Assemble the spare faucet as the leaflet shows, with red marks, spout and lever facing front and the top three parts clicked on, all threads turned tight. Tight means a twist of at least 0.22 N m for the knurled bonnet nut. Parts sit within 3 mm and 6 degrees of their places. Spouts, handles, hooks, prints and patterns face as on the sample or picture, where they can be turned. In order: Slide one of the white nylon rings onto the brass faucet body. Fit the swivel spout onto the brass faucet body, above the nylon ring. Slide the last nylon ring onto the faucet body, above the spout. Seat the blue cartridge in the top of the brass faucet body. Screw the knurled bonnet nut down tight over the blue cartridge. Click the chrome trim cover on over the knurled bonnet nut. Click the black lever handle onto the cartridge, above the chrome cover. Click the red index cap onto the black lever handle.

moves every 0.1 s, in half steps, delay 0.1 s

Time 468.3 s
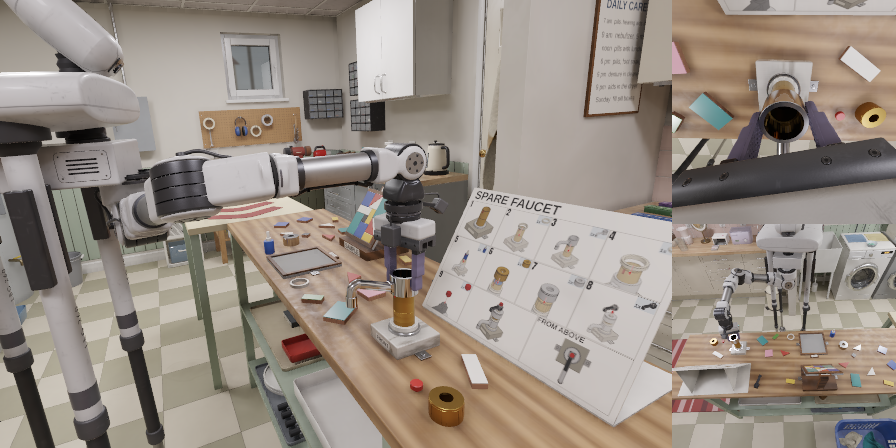C515 R531580424500600499563499422052e446523391

R500528500
R500532500
R500538500
R500550500
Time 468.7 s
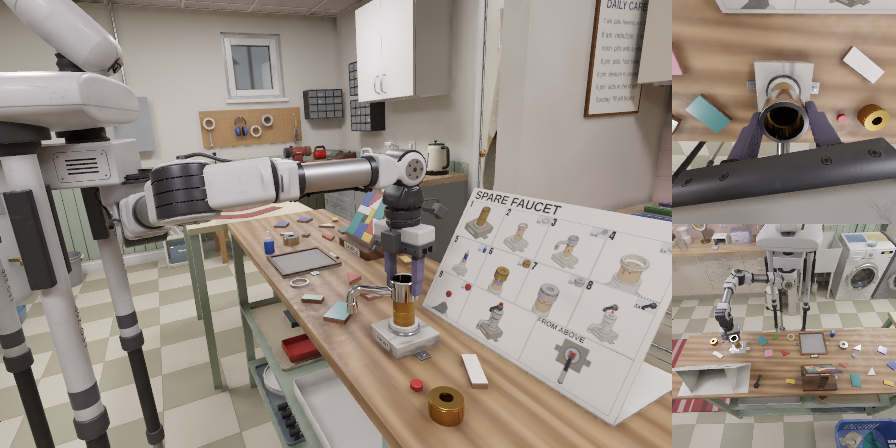C515 R531584424500600499563499422052e446525391

R500552500
R500550500
R500548500
R500546500
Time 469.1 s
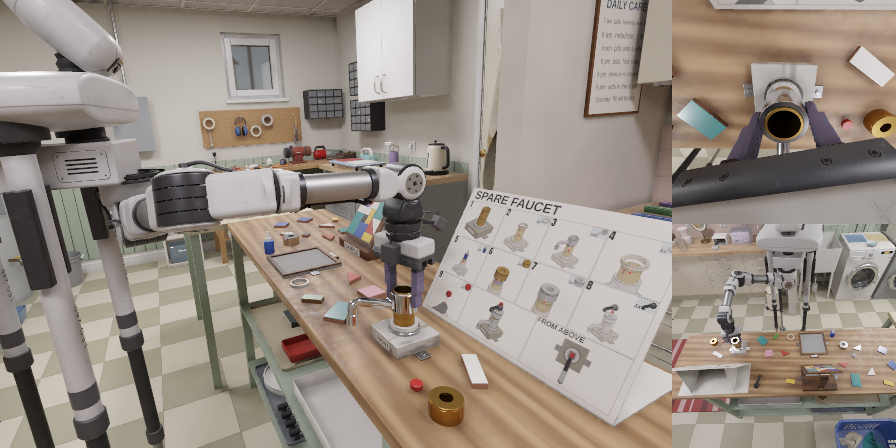C515 R531590424500600499563499422052e446528390

R500544500
R500540500
R500538500
R500536500
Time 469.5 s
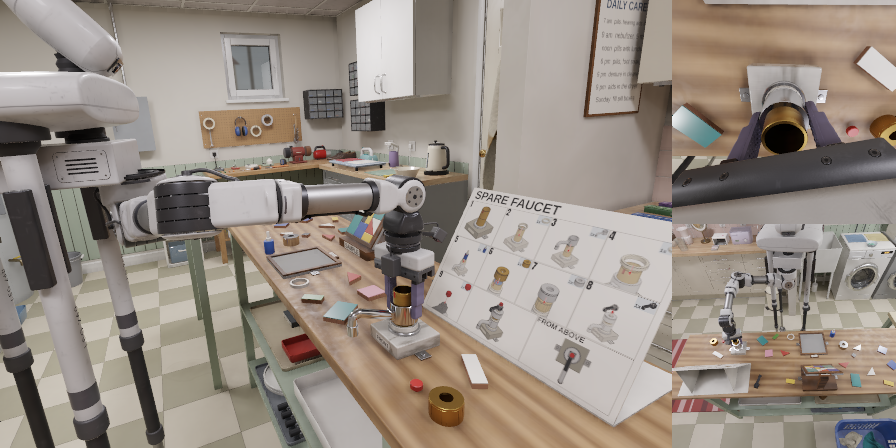C515 R531596424500600499563499422052e447531390

hold
R500528500
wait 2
R500520500
R500514500
